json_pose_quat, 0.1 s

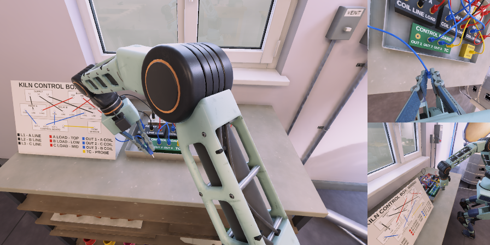R 430 306 116, 4 -42 -91, 46 -80 38, 11. Base. Camera 5 142 588, 77 6 -63, 8 -100 0
{"arm": {"position": [0.430, 0.306, 0.116], "rotation": [0.211, 0.948, 0.236, -0.033], "gripper": 0.011}, "base": [0.000, 0.000, 0.000]}

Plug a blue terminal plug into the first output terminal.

{"arm": {"position": [0.437, 0.311, 0.136], "rotation": [0.246, 0.963, 0.111, 0.023], "gripper": 0.000}}
